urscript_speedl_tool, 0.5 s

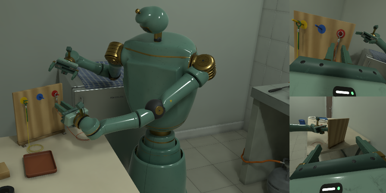R -407 483 1556, -5 13 -99, -94 -34 0, 110. L -351 547 1287, -78 -25 57, 59 -1 81, 22. Camera 703, 2 36 93, 100 -4 0

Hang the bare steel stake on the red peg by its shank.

speedl(in_tool([0.000, 0.000, 0.000, 0.00, 0.00, 0.00]), a=5) # right
rq_move(0) # right
speedl(in_tool([0.018, -0.009, -0.067, 0.00, 0.00, 0.00]), a=5) # left
rq_move(151) # left
